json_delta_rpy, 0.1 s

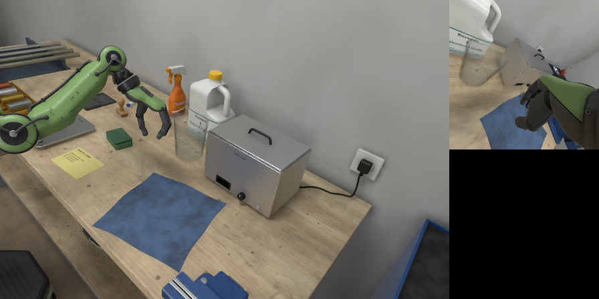R 543 -479 180, -15 -16 -98, 67 -74 2, 28, tips 15 26 124, 21 68 125, 4 68 125, -12 69 122. Camera 70 -1100 663, 66 49 -56, 65 -75 11

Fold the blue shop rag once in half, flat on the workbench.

{"arm": {"position": {"x": -0.2, "y": 0.0, "z": -10.5}}}
